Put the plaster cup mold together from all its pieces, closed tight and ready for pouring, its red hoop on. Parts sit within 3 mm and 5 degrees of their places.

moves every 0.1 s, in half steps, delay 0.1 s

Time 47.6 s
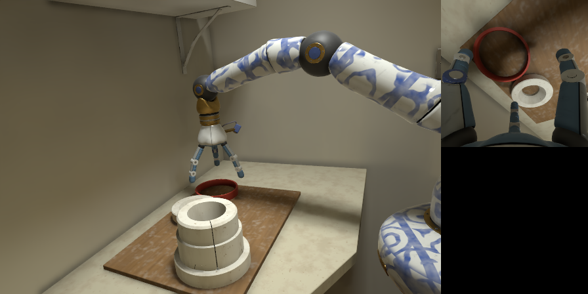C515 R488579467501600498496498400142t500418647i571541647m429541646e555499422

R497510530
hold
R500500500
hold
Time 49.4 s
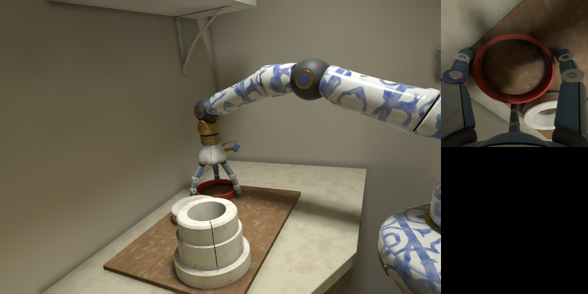C515 R487595472500600498495498400142t500419647i570540647m431540647e551512428

Rt500503500i498499499m503498500
Rt500503500i497498500m503498500
Rt500498500i496498500m499500500
Rt500503501i494496502m506496502
Rt500510503i487493503m514492503
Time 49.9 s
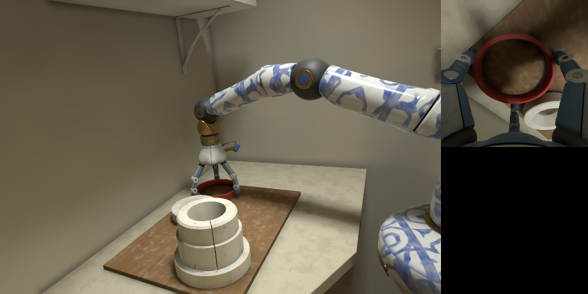C515 R487595472500600498495498400136t500422647i564537647m435537647e551512428

Rt500516503i481489504m521489503
hold
hold
Ri480489503m519488503
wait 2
R500484500
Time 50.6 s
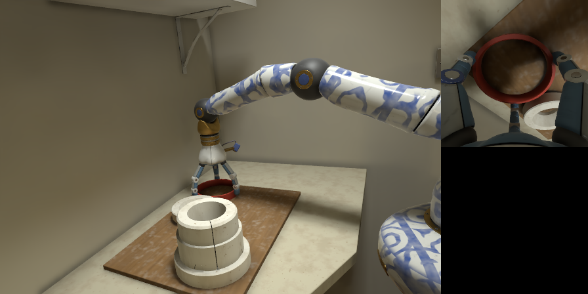C515 R487595472500600498495498400132t500425647i563536647m437537647e551512427

R500466500
R501444499
R501428499
R501418499
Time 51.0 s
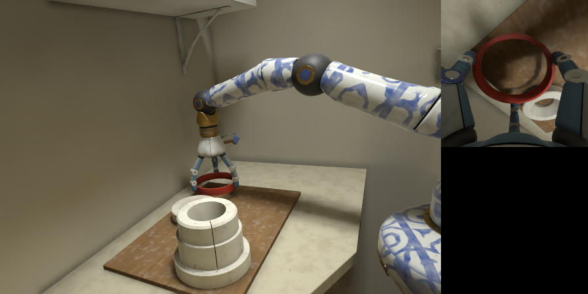C515 R487587472500600498495498400132t500425647i563536647m437537647e552509427

R501420499
R501436499
R500456500
R500478500
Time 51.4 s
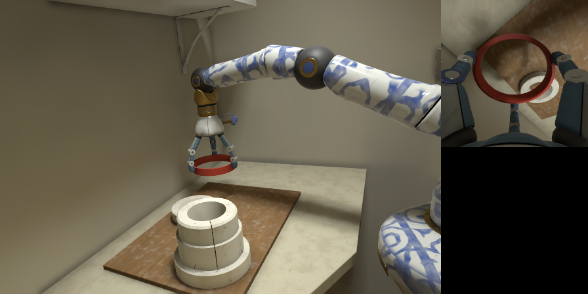C515 R487571472500600498495498400132t500425647i563536647m437537647e553506426

hold
Ri480490503
hold
R500496500
R500484494
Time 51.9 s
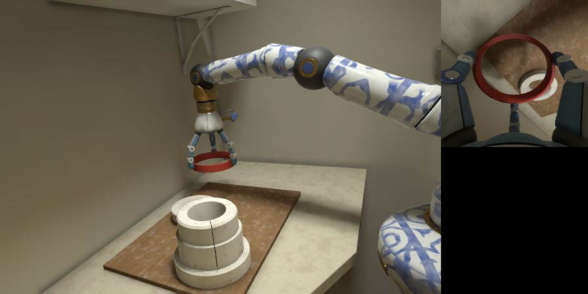C515 R487570472500600498495498400132t500425647i563537647m437537647e553506426

R501470489
R501462477
R499462466
R499468450
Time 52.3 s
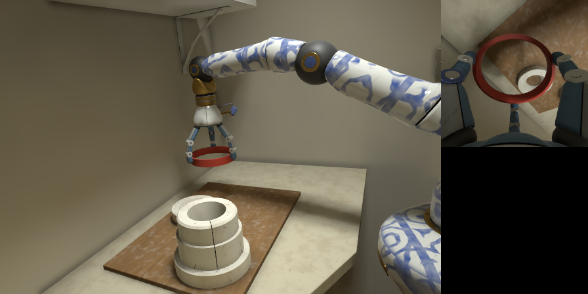C515 R487564469500600498495498400132t500425647i563537647m437537647e554503424

R499472439
R499476423
R496480412
R496484399
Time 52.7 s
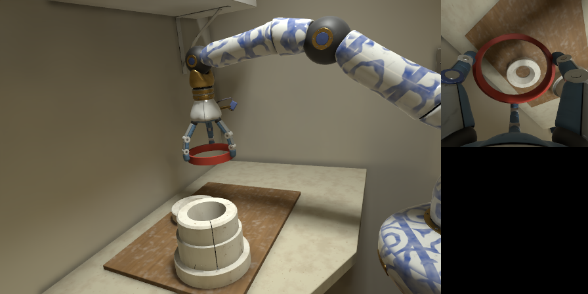C515 R486558452500600499495499400132t500425647i563537647m437537647e558489414

R496488391497502500500
R496494385
R495498384e510464442
R495498384
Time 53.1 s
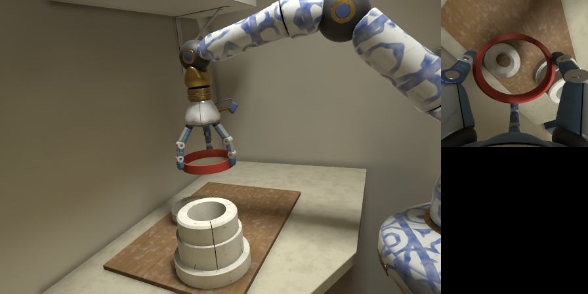C515 R485557428500600498494498400132t500425647i563537647m437537647e562480402

R495500384
R494502385t501513503i481490503m520489503
R494502385
R495502392
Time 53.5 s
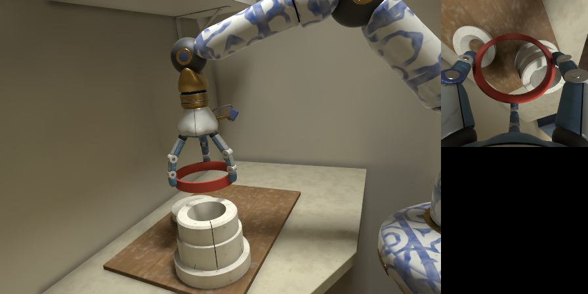C515 R484557403501600498494498400132t500425647i563537647m437537647e563476392

R497504404
R497506428
R497506449
R497504473
